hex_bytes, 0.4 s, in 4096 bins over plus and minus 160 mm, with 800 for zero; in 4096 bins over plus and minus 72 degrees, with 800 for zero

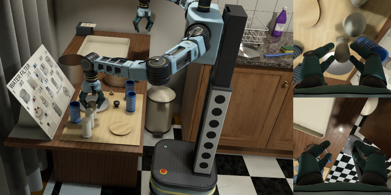R 20 640 1785, 0 100 -1, 92 0 38, 55, tips 18 -36 131, 19 36 131, -19 36 131, -19 -36 131. L -198 787 1131, 0 100 0, -96 0 -28, 36, tips 18 26 131, 19 -26 131, -19 -26 131, -19 26 131. Base. Camera 1681, 4 54 84, 100 -7 0

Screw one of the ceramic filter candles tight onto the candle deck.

80080080080080080080A800800800800800800800800800800800800800800800800800800C648027B780080085B7FF80084D7FE8007A47FE800800800
